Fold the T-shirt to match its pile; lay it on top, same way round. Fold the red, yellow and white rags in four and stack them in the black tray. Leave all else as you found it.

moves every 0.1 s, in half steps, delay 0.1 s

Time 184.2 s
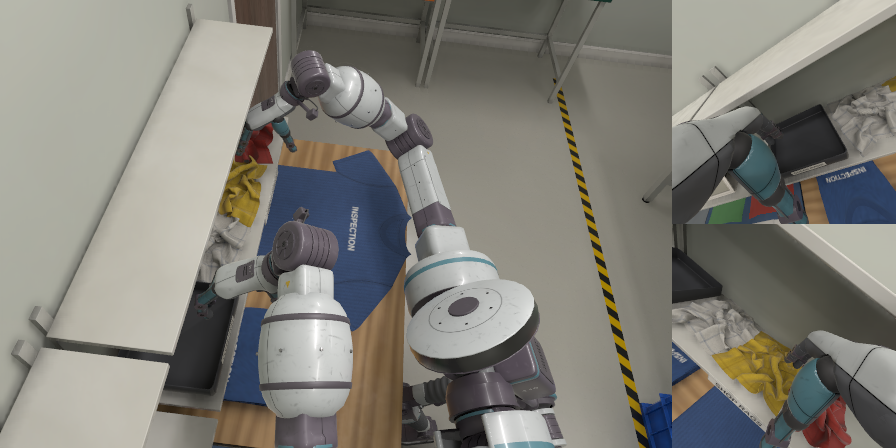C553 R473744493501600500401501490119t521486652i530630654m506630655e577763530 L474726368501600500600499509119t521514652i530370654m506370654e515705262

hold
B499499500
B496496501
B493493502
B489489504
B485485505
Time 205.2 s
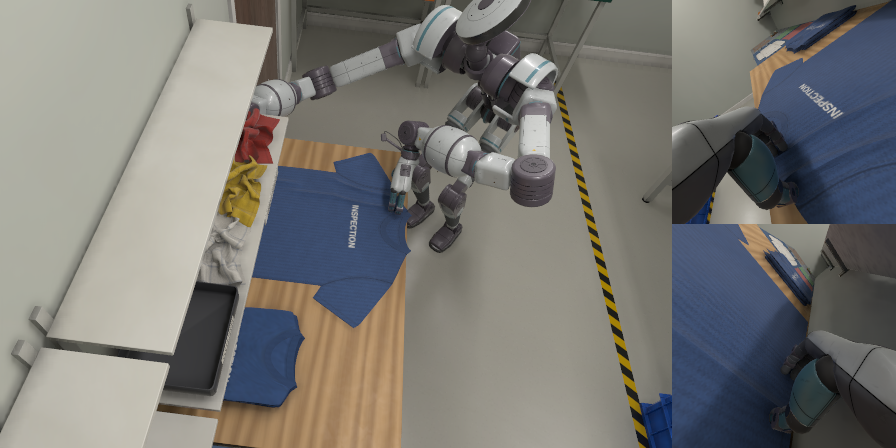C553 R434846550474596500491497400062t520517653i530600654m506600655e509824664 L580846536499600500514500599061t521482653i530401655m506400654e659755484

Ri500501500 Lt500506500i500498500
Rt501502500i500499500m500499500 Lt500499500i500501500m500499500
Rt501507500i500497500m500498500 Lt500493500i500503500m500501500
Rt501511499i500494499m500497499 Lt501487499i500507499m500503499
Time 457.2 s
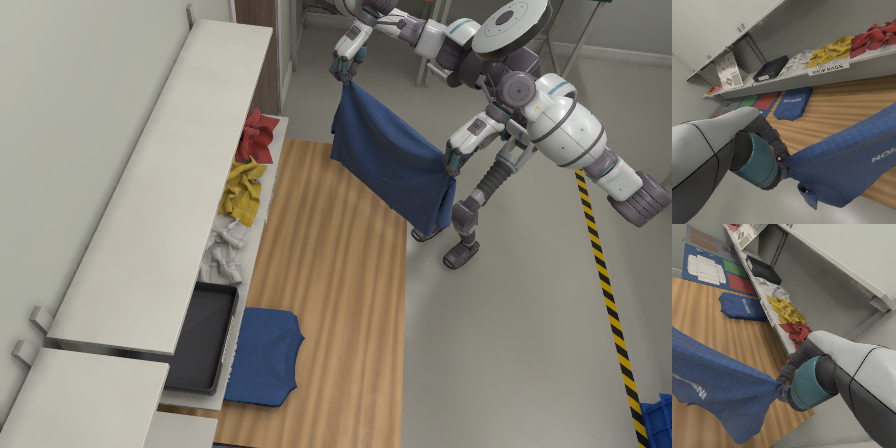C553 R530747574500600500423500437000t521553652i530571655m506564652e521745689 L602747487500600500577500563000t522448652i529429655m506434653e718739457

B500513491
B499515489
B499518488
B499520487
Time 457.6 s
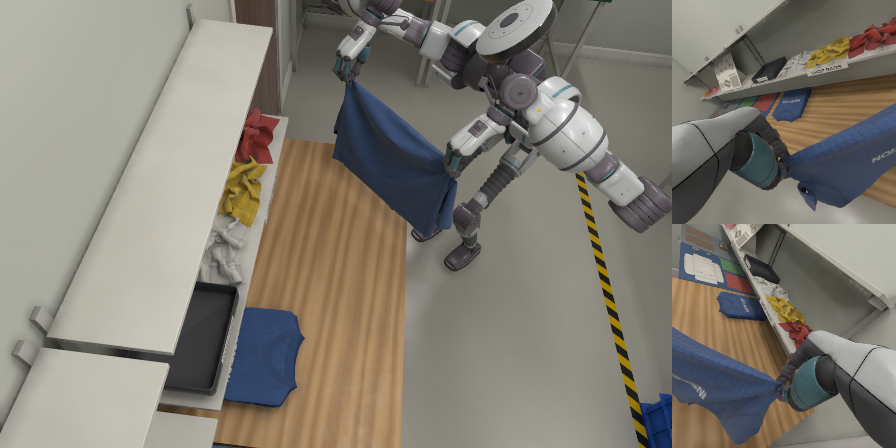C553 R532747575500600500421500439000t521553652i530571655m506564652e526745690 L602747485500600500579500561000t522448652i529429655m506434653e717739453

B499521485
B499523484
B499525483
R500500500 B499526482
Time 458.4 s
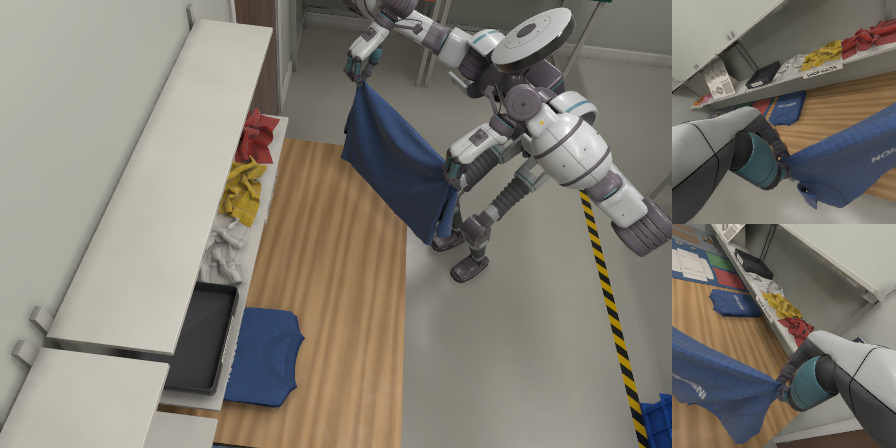C553 R542747574500600500415500448000t521553652i530571655m506564652e550745689 L601747477500600500585500552000t522448652i529429655m506434653e712739432

B499534477
B499535476
B499536475
B498537474
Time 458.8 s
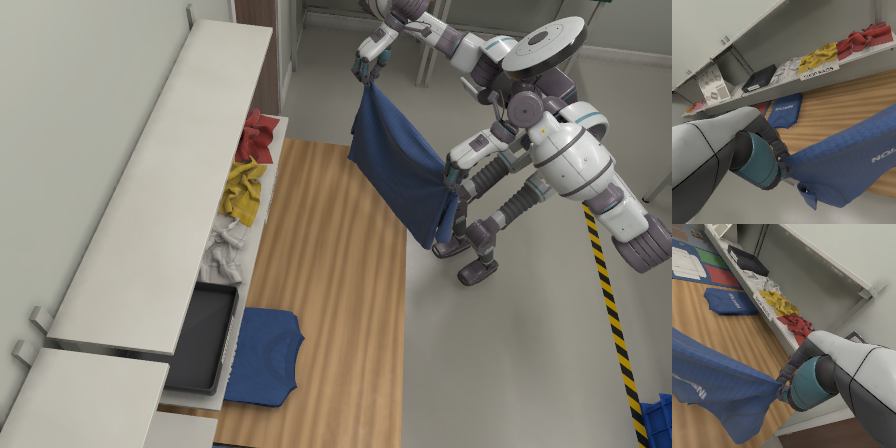C553 R548747573500600500411500454000t521553652i530571655m506564652e564745687 L601747472500600500589500546000t522448652i529429655m506434653e707739419

B498537474
B498538473
B499539473
B499540472
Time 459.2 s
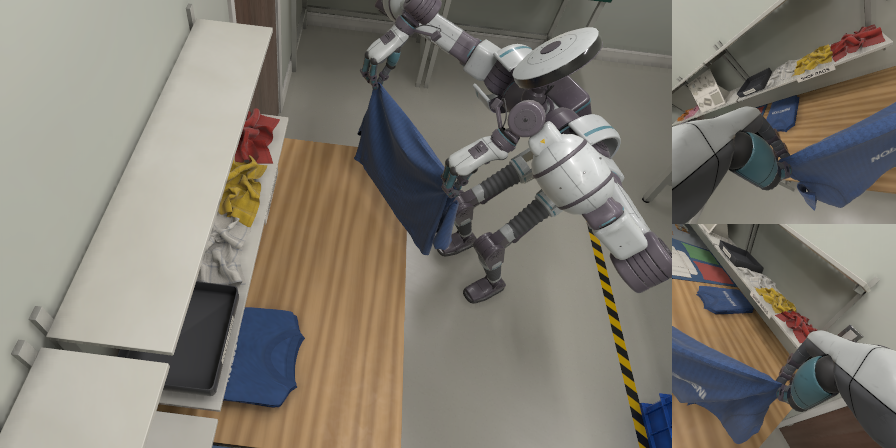C553 R555747572500600500408500461000t521553652i530571655m506564652e580745684 L599747467500600500592500539000t522448652i529429655m506434653e701739405

B499540472
B498541472
B498541472
B498541472
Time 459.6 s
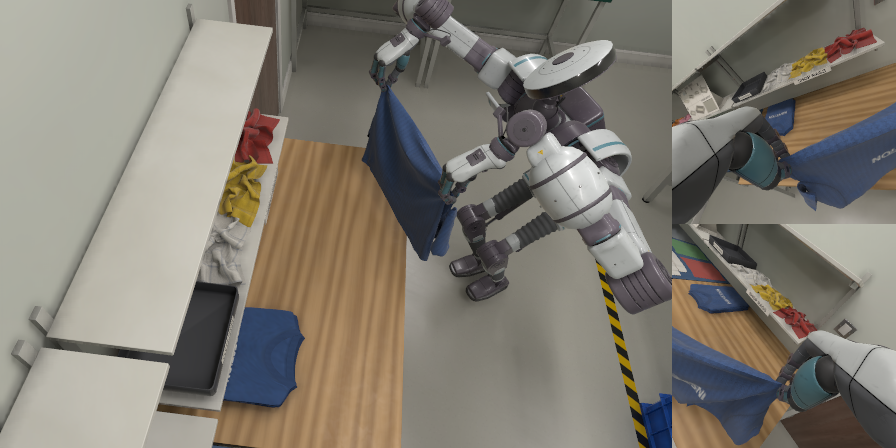C553 R562747569500600500405500469000t521553652i530571655m506564652e597745679 L597747461500600500595500531000t522448652i529429655m506434653e693739391

B499540472
B499540472
B499541471
B498541472
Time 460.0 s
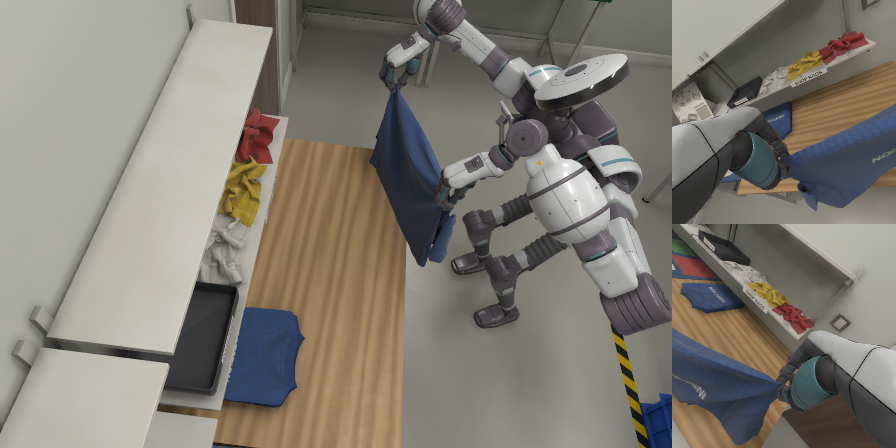C553 R569747567500600500403500477000t521553652i530571655m506564652e613745673 L595747456500600500597500523000t522448652i529429655m506434653e684739377

B498540472
B498539473
B499538473
B499538474
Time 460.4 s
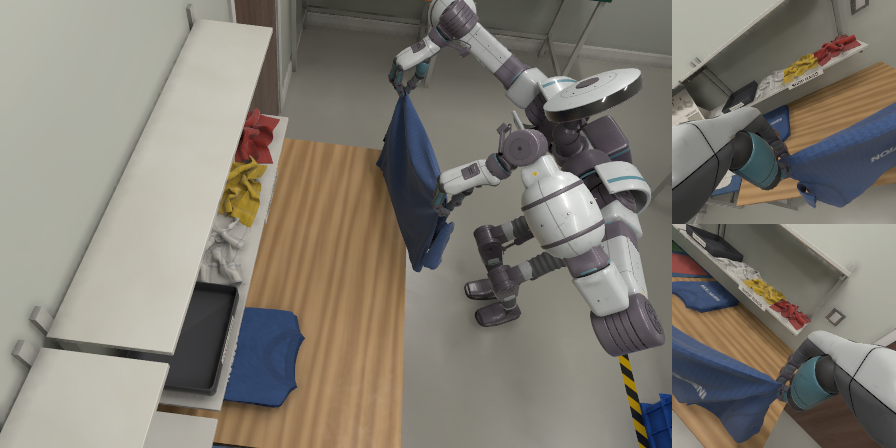C553 R575747564500600500401500485000t521553652i530571655m506564652e625745668 L592747451500600500599500515000t522448652i529429655m506434653e677739368

B499537474
B498536475
B498535476
B498534477
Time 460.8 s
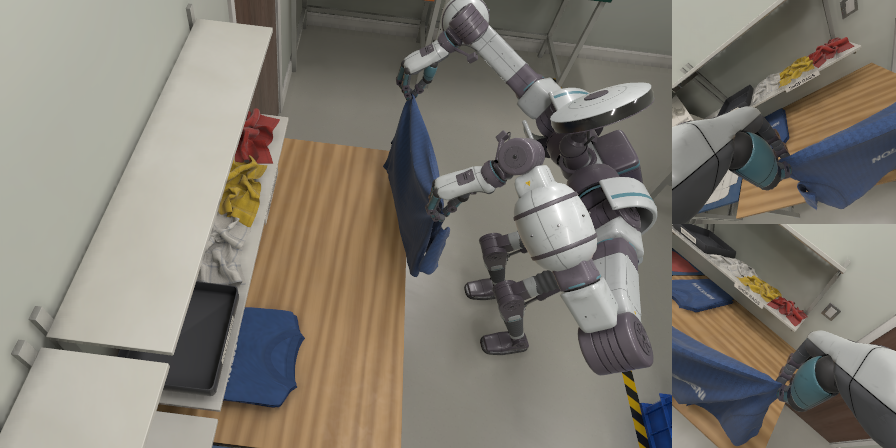C553 R581747560500600500400500493000t521553652i530571655m506564652e641745658 L589747446500600500600500507000t522448652i529429655m506434653e665739355

B499532477
B499531478
B499530479
B499529480
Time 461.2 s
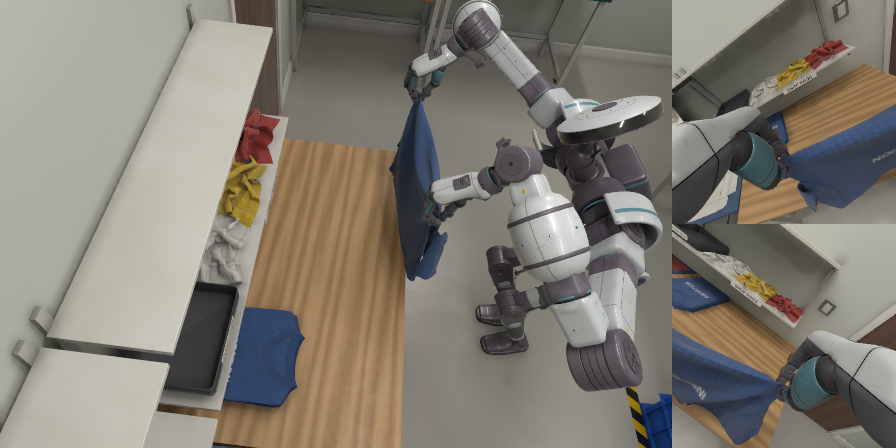C553 R586747556500600500400500500000t521553652i530571655m506564652e652745651 L586747443500600500600500500000t522448652i529429655m506434653e656739346

B499527481
B498525483
B498523484
B499521485
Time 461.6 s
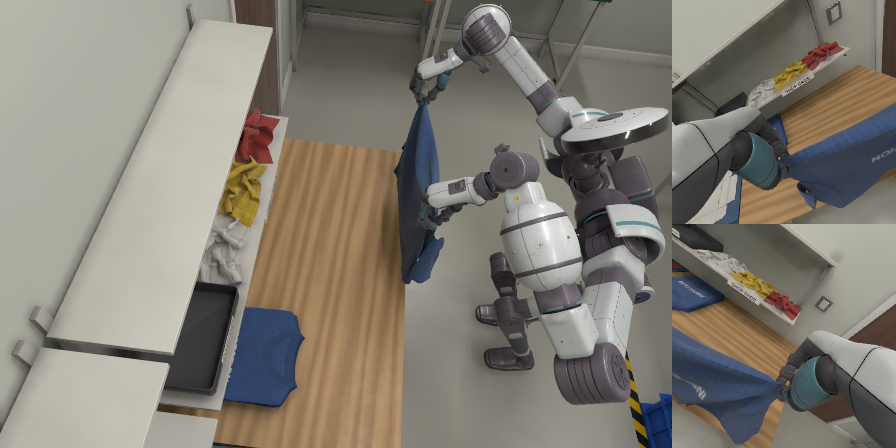C553 R589747554500600500400500505000t521553652i530571655m506564652e659745645 L583747440500600500600500495000t522448652i529429655m506434653e650739341

B500520486
B499518488
B499516489
B499514490
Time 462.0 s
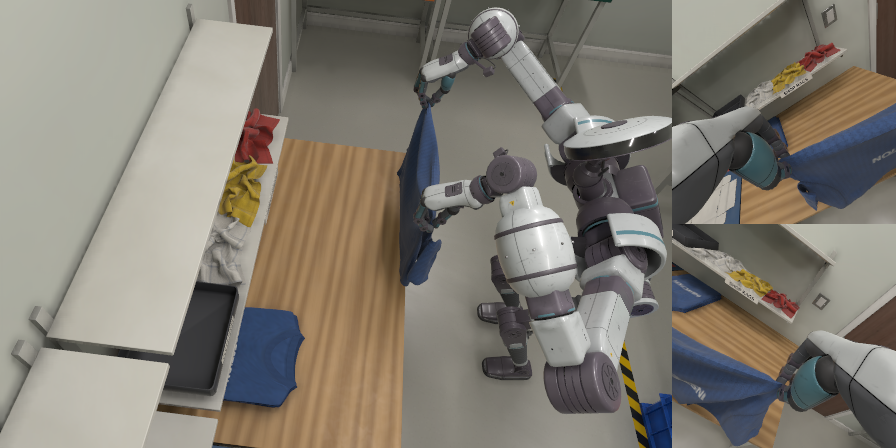C553 R592747551500600500400500510000t521553652i530571655m506564652e667745639 L581747438500600500600500490000t522448652i529429655m506434653e642739336

B499512491
B499510493
B500508495
B500506496
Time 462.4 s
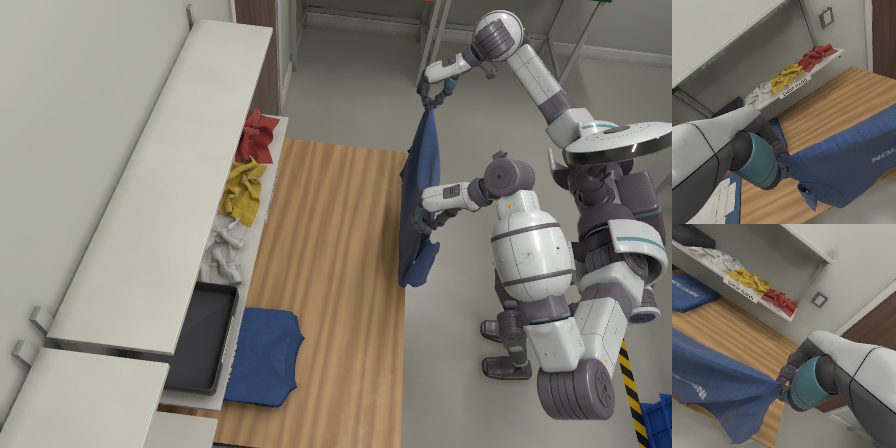C553 R594747550500600500401500512000t521553652i530571655m506564652e670745636 L580747437500600500599500488000t522448652i529429655m506434653e639739333

B500504498
hold
hold
hold
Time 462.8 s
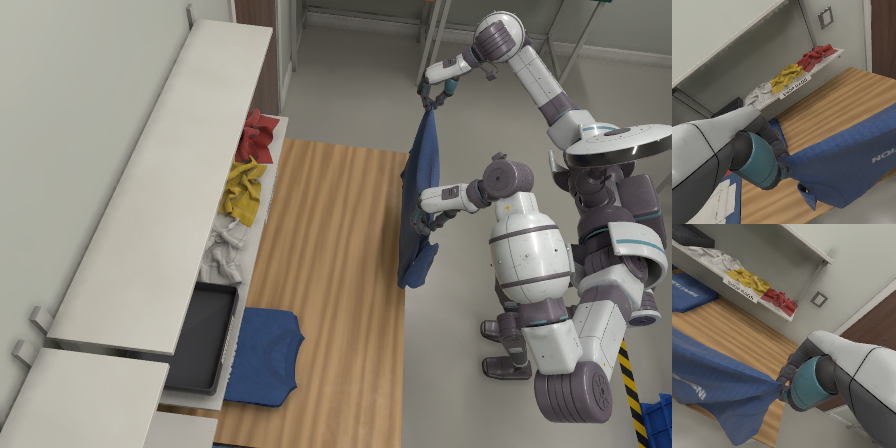C553 R594747549500600500401500513000t521553652i530571655m506564652e671745635 L580747436500600500599500487000t522448652i529429655m506434653e638739333

hold
hold
hold
hold
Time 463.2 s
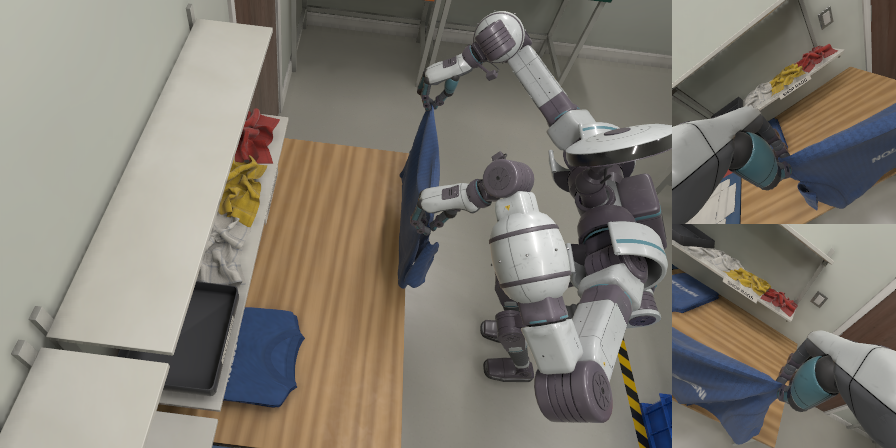C553 R594747549500600500401500513000t521553652i530571655m506564652e671745635 L580747436500600500599500487000t522448652i529429655m506434653e638739333

hold
hold
hold
hold
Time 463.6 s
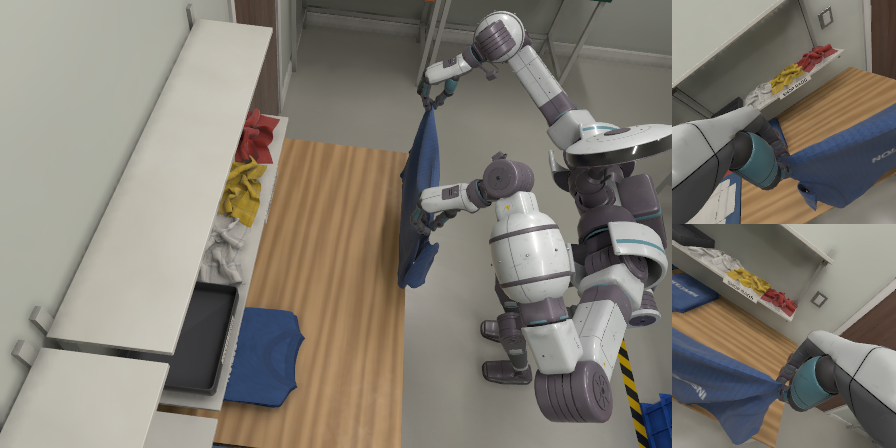C553 R594747549500600500401500513000t521553652i530571655m506564652e671745635 L580747436500600500599500487000t522448652i529429655m506434653e638739333

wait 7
R500508500 L500506500
R500516500 L500516498
R498524500 L498526498
R496532499 L498532498
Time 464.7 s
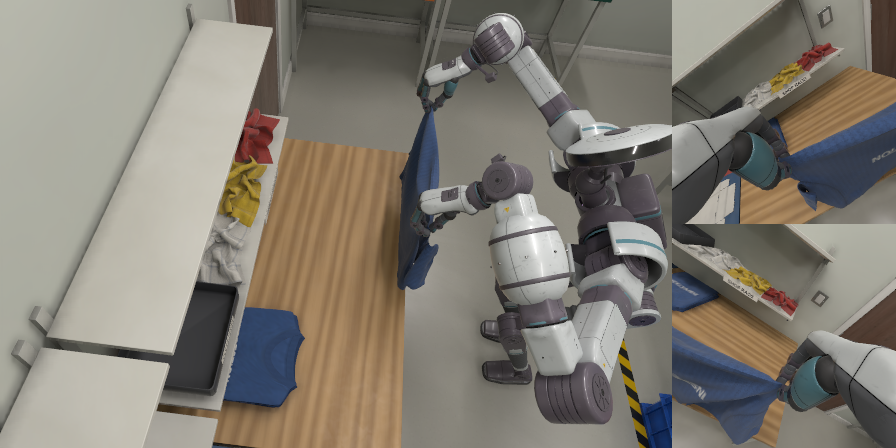C553 R594750549500600500401500513000t521553652i530571655m506564652e671747636 L580750436500600500599500487000t522448652i529429655m506434653e639741332

R496540499500498500500 L498540498
R494546499 L497546497500498500500
R492546500 L497548497
R487548501500498500500 L492548498e506516493
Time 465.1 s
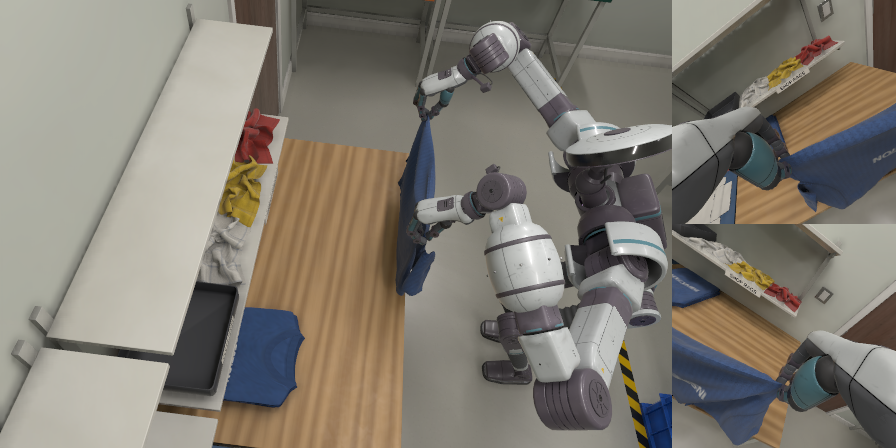C553 R592759549500600500401500512000t521553652i530571655m506564652e672752637 L579759436500600500599500488000t522448652i529429655m506434653e640745330

R477548503e503516505 L484546500e503514495
R467548503500498498500 L473546502500498500500e496514499
R458546505t502510497i499489496 L461548501500498498500
R450548505498500498500t502509497 L452548502501498496500
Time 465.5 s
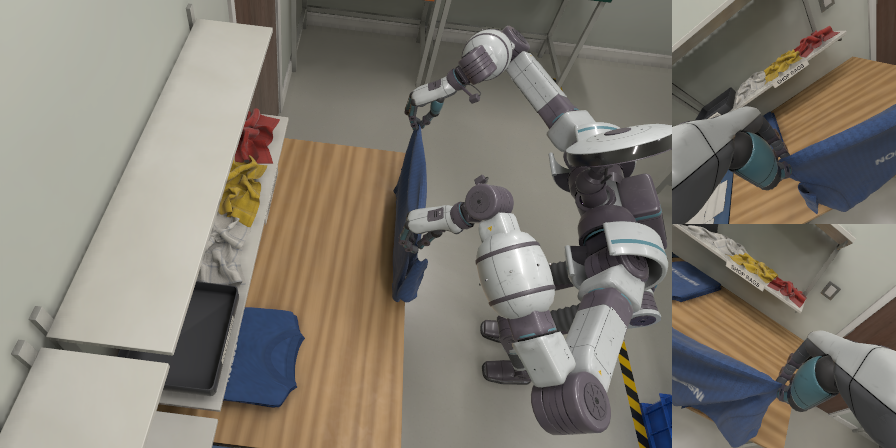C553 R586770549501600500401501511000t521553652i530571655m506564652e671756637 L574770436501600500599499489000t522448652i529429655m506434653e639748330

R443546506499500496500t502510497 L448548503
R443546508499498496500t502512496i499487496m500499500 L446546504498500498500
R443546506498498498500t503515495i499486495m500498500e479516491 L448546505499500496500
R445546506498500498500t503517493i499484494m500497499e479516491 L449546507
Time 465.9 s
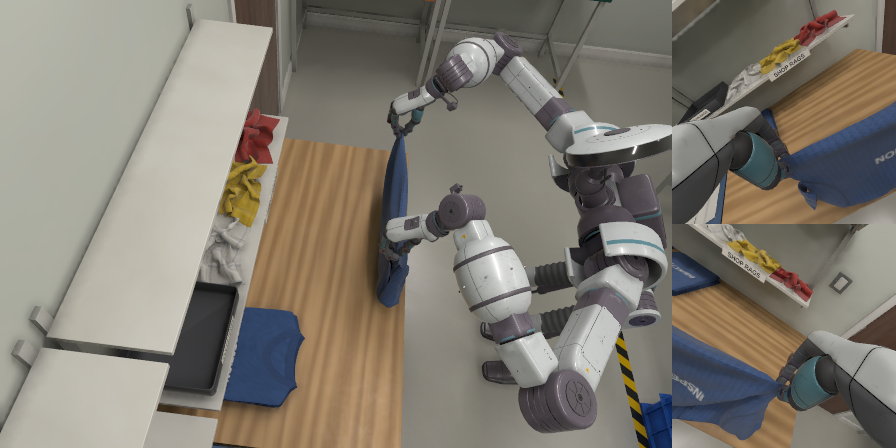C553 R574780550505600499401505510000t520553652i530571656m506564653e666760635 L562780437505600499599495490000t522448652i529429655m506434653e634752332

R447546507500500498500t503520492i499482493m500496498e479516491 L450546505500500498500
R450546505501500496500t504522491i499480492 L450548505499500496500
R448548505499500496500 L448546505499500496500e478510518
R445548506499500496500 L445548506499500496500e477508519
